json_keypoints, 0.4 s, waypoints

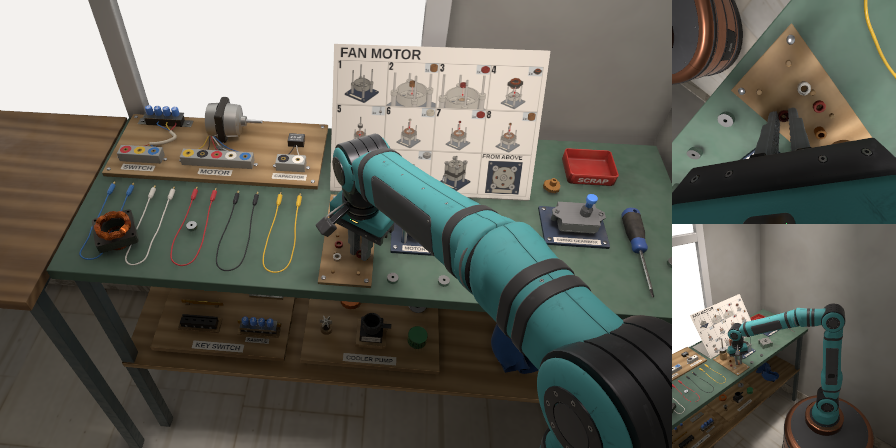R 415 458 23, 0 0 -100, 10 99 0, 14. Camera -212 151 882, 58 33 -75, 49 -87 -1
{"arm": {"points": [414.9, 457.7, 142.7, 413.1, 440.9, 22.7, 416.6, 475.1, 22.7]}}

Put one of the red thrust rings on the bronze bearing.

{"arm": {"points": [433.7, 444.9, 292.9, 433.4, 435.3, 172.8, 433.9, 455.3, 172.9]}}
